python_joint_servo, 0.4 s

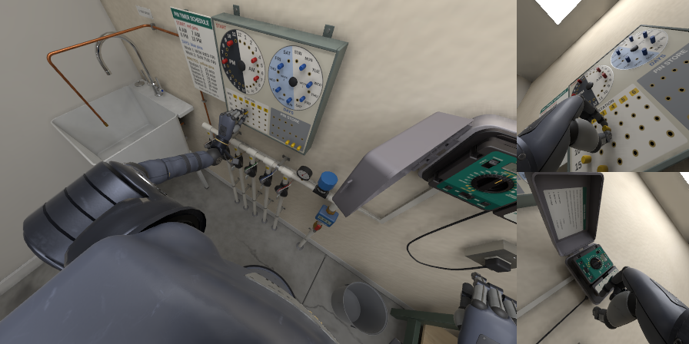R joints -49 29 11 133 43 23 -37, 385 -310 1084, 94 -13 -32, 35 31 88, 11, tips 15 28 125, 16 64 125, 6 44 75, -10 40 66, -21 39 60. L joints 6 53 -32 75 61 65 -5, 572 449 1062, 100 -2 0, 0 0 -100, 1, tips 16 -36 124, 16 -58 125, 7 -45 62, -10 -43 56, -22 -42 51. Torso joints 816. Base. Head 36 55. Camera 109 42 1516, 46 34 -82, 59 -81 0
right.servo_j([-0.861, 0.499, 0.190, 2.317, 0.745, 0.409, -0.646])
right.gripper.move(0.011)
right.move_thumb(0.015, 0.028, 0.125)
right.move_index(0.016, 0.064, 0.125)
right.move_middle(0.006, 0.044, 0.075)
right.move_ring(-0.010, 0.040, 0.066)
right.move_little(-0.021, 0.039, 0.060)
left.servo_j([0.106, 0.925, -0.554, 1.315, 1.065, 1.140, -0.094])
left.gripper.move(0.001)
left.move_thumb(0.016, -0.036, 0.124)
left.move_index(0.016, -0.058, 0.125)
left.move_middle(0.007, -0.045, 0.062)
left.move_ring(-0.010, -0.043, 0.056)
left.move_little(-0.022, -0.042, 0.051)
torso.move(0.816)
base.move(0.000, 0.000, 0.000)
head.move(0.627, 0.961)

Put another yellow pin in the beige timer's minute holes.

right.servo_j([-0.859, 0.499, 0.189, 2.316, 0.746, 0.408, -0.646])
right.move_thumb(0.016, 0.029, 0.124)
right.move_index(0.015, 0.065, 0.125)
right.move_ring(-0.010, 0.040, 0.067)
right.move_little(-0.021, 0.040, 0.059)
left.servo_j([0.122, 0.917, -0.558, 1.299, 1.058, 1.132, -0.088])
left.gripper.move(0.003)
left.move_thumb(0.015, -0.033, 0.124)
left.move_index(0.016, -0.060, 0.125)
left.move_ring(-0.009, -0.043, 0.056)
left.move_little(-0.021, -0.041, 0.052)
